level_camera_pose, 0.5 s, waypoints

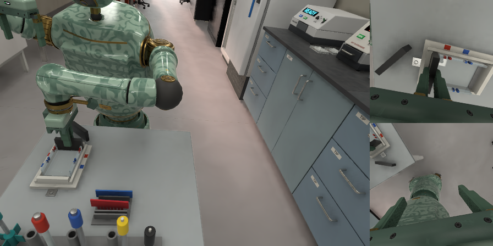R -484 282 739, 0 100 0, -98 0 22, 110. L -300 506 520, 0 100 -1, 6 -1 -100, 11. Base. Camera 559, 8 60 80, 99 -13 0
R379570435500600500402500522110 L425627380500600499506499400011 B500500500

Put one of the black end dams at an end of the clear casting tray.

R379571435 L425631380500600499506499400008
